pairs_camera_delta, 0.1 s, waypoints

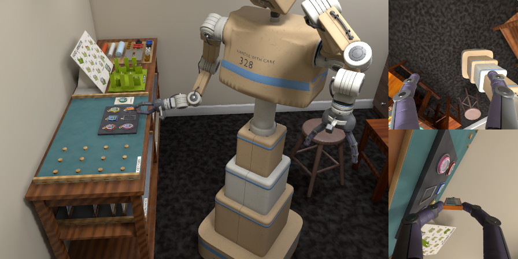R -299 -105 1843, -98 17 6, -13 -44 -89, 31, tips 0 -25 146, 0 23 146. L 423 64 1084, 2 82 58, -80 -33 49, 126, tips 0 75 146, 0 -74 147. Base. Camera 1070, -1 -82 -58

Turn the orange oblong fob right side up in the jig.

R: position x=-15 y=-13 z=+9 rotation rx=-42.1 ry=+7.0 rz=+2.5 grip=-14 thumb thumb_x=+0 thumb_y=+9 thumb_z=-3 index index_x=+0 index_y=-13 index_z=-4 | L: position x=+0 y=-1 z=+0 rotation rx=+0.0 ry=+0.0 rz=+0.1 | base forward=+0 left=+0 turn_left=-0.1
